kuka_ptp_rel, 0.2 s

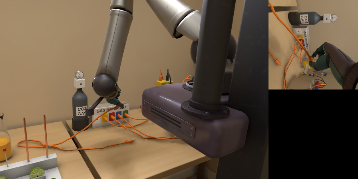R joints -24 54 20 122 75 -79 -68, 436 84 971, 18 -75 -64, 98 12 13, 3, tips 16 34 124, 16 59 126, 7 45 63, -10 43 56, -22 42 51. Torso joints 814. Base. Camera -303 462 1253, 83 -50 -25, -51 -86 4

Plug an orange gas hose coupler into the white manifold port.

PTP_REL {A1 -1.56, A2 2.95, A3 -4.22, A4 2.41, A5 -11.21, A6 -0.22, A7 -0.36}
GRIP(0.0)
